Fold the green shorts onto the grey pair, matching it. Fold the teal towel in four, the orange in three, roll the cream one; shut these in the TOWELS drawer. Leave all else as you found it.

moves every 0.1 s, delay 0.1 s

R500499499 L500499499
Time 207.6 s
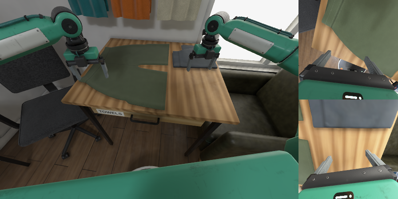C551 R567596378499600500599501511110e631552311 L435586350500600500599500512110e364543293 E493551

E502490
E507464
E514431
E520404
E523393
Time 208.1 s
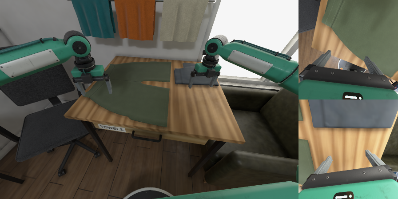C541 R572600373499600500600501508110e633555304 L440590350500600500600500509110e366547295 E495541

E521403
E514432
hold
hold
hold
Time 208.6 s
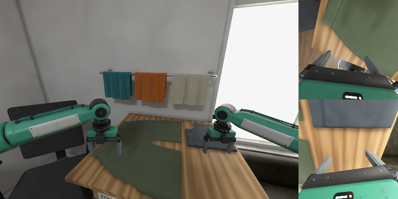C518 R584610365499600500600501500110e639566291 L450600352500600500600500501110e372557304 E500517

hold
hold
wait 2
B502504497
B505514490
B510527481
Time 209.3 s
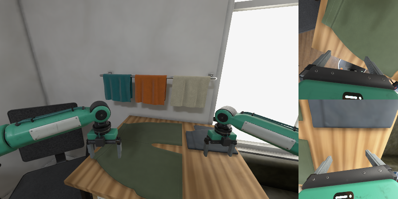C517 R584610365499600500600501500110e639566291 L450600352500600500600500501110e372558303 E500517

B515539472
B520548466
B523554461
B524557459
B523557459
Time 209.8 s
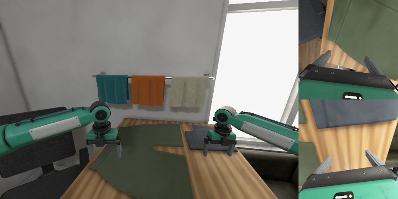C517 R584610365499600500600501500110e639566291 L450600352500600499600500501110e372558304 E500517

B522554461
B519547466
B515538472
B511527480
B506515489
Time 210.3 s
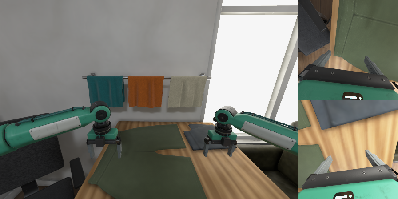C517 R585610364499600500600501500110e641566291 L450600352500600499600500501110e374558302 E500517

hold
hold
hold
hold
hold
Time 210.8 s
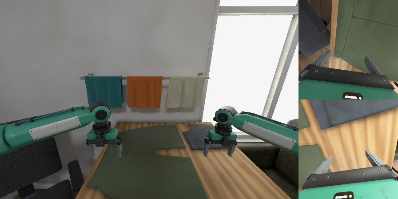C517 R584610365499600500600501500110e639566291 L450600352500600500600500501110e372558304 E500517

hold
hold
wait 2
Re499499502 Le501499501
Re499497502 L499500499e501498501
R500500499e499495501 Le500496501
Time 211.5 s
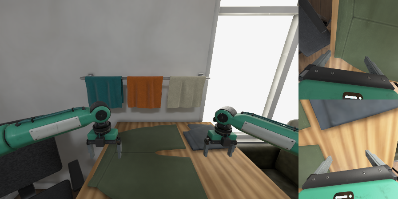C517 R584611365499600500600501500110e639566291 L450601352500600500600500501110e372558304 E500517

Re499494501 L500500499e500496501
Re499493501 Le500494501
Re499493501 Le500494501
Re499491501 Le500492501
Re499490501 Le500492501
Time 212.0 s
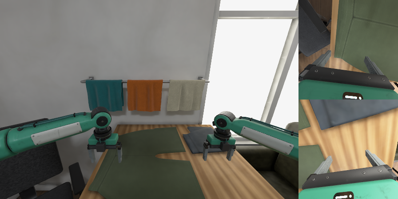C517 R584618365499600500600501500110e640569290 L450608352500600500600500501110e372561304 E500517

Re499489502 Le500491501
R499500499e499489502 Le500491501
Re499489502 Le500491501
Re498490502 Le500491501
Re498489502 Le500490501
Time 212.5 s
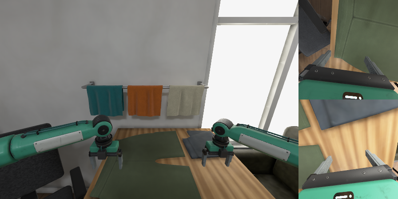C517 R584628365499600500600501500110e640572290 L450618352500600499600500501110e371566304 E500517

Re498486502 Le501488501
Re498487502 Le501490501
Re498489502 Le501491501
Re498490502 Le502491500
Re498489502 Le502490500
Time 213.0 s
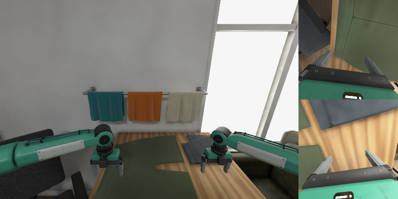C517 R584639365499600500600501500110e640576290 L450628352500600499600500501110e371570304 E500517

Re497487502 Le502489501
Re497487503 Le502488501
Re497489503 Le502490501
Re497490503 Le502491501
Re497490502 Le502492501
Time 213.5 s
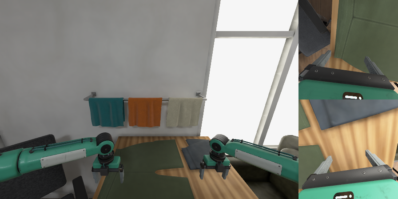C517 R584649364499600500600501500110e639580291 L450639352500600499600500501110e372575304 E500517

Re496488503 Le502490501
Re496487503 Le502488501
Re497491503 L500499498e502491501
R499498499e497494502 Le502494501
Re498496501
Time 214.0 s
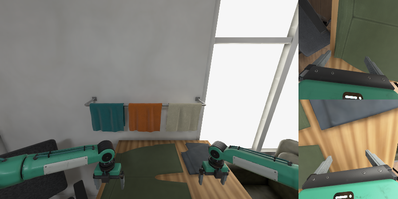C517 R584659364499600500600501500110e638584291 L450648352500600500600500501110e372579304 E500517

hold
Re498498502 L499499499e501499501
Le501497501
hold
hold
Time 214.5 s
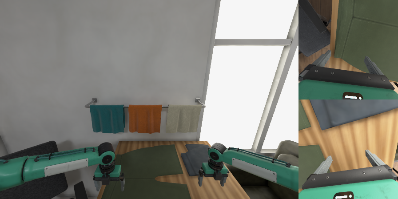C517 R584660364499600500600501500110e638584291 L450650352500600500600500501110e372580304 E500517

hold
E500505
E496524
E489555
E483584
E480597
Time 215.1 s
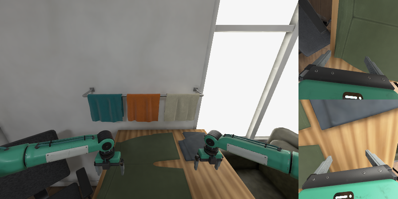C528 R580656368499600500600501503110e635580296 L446645351500600500600500504110e370575300 E498527

E482589
E488560
hold
hold
hold
